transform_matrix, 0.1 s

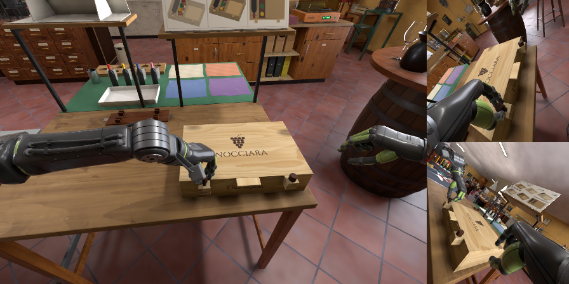R 420 -414 176, 39 41 -83, 58 59 56, 14, tips 15 26 124, 15 67 126, 6 43 74, -10 40 66, -21 39 60. L 423 -14 122, -2 -1 -100, -66 75 0, 12, tips 15 -34 124, 23 -61 125, 6 -61 125, -10 -43 56, -22 -42 51. Base. Head -6 42. Camera 105 -11 545, 74 -8 -67, -10 -99 0
right matrix: -0.716 0.579 0.390 0.420 0.698 0.588 0.408 -0.414 0.007 0.564 -0.826 0.176; gripper: 0.014; thumb: 0.015 0.026 0.124; index: 0.015 0.067 0.126; middle: 0.006 0.043 0.074; ring: -0.010 0.040 0.066; little: -0.021 0.039 0.060
left matrix: -0.755 -0.656 -0.016 0.423 -0.656 0.755 -0.012 -0.014 0.019 0.001 -1.000 0.122; gripper: 0.012; thumb: 0.015 -0.034 0.124; index: 0.023 -0.061 0.125; middle: 0.006 -0.061 0.125; ring: -0.010 -0.043 0.056; little: -0.022 -0.042 0.051
base: 0.000 0.000 0.000
head: -0.103 0.734

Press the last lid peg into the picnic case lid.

right matrix: -0.716 0.579 0.390 0.419 0.698 0.588 0.408 -0.414 0.007 0.564 -0.825 0.176; gripper: 0.015; little: -0.021 0.040 0.060
left matrix: -0.755 -0.656 -0.016 0.423 -0.656 0.755 -0.012 -0.014 0.020 0.001 -1.000 0.119; gripper: 0.000; thumb: 0.018 -0.061 0.113; index: 0.021 -0.046 0.119; middle: 0.005 -0.045 0.117; little: -0.021 -0.042 0.051
